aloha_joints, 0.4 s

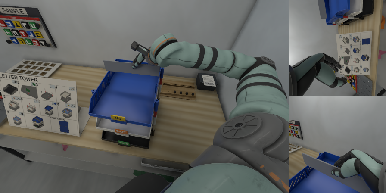R joints 38 78 -25 132 71 -92 143, 475 -275 361, 45 43 -78, 73 -69 3, 0, tips 13 33 105, 18 46 105, 3 45 105. L joints 68 76 -49 122 81 -78 14, 508 244 396, 55 44 -71, -53 84 10, 28, tips 13 -19 105, 18 -59 106, 3 -59 105. Torso joints 360. Base. Head -34 46. Camera 74 -46 670, 55 -39 -73, -56 -83 2
[1.184, 1.332, -0.853, 2.130, 1.409, -1.370, 0.249, 0.35, 0.013, -0.019, 0.105, 0.018, -0.059, 0.106, 0.003, -0.059, 0.105, 0.658, 1.359, -0.438, 2.301, 1.244, -1.604, 2.494, 0.00, 0.013, 0.033, 0.105, 0.018, 0.046, 0.105, 0.003, 0.045, 0.105, 0.360, 0.000, 0.000, 0.000, -0.600, 0.800]

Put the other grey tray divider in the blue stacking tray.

[1.184, 1.332, -0.854, 2.131, 1.408, -1.370, 0.250, 0.35, 0.013, -0.019, 0.105, 0.018, -0.059, 0.105, 0.003, -0.059, 0.105, 0.561, 1.331, -0.434, 2.316, 1.099, -1.509, 2.469, 0.01, 0.012, 0.038, 0.103, 0.018, 0.044, 0.105, 0.003, 0.042, 0.103, 0.360, 0.000, 0.000, 0.000, -0.599, 0.799]
